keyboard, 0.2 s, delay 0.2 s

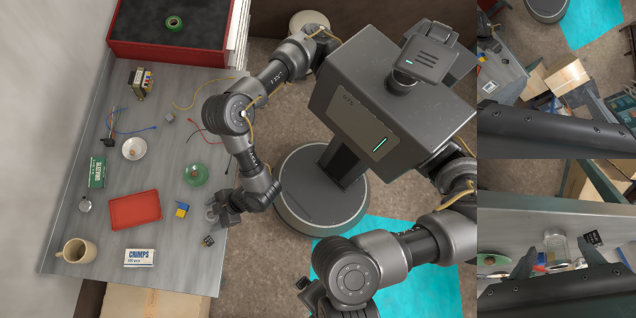R -109 1107 197, -60 79 -14, 24 1 -97, 79. L 149 745 -55, 0 100 0, 64 0 -77, 110. Base. Camera 1135, -2 94 34, 100 2 0

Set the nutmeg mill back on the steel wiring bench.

R> d25 r27 w6 z22
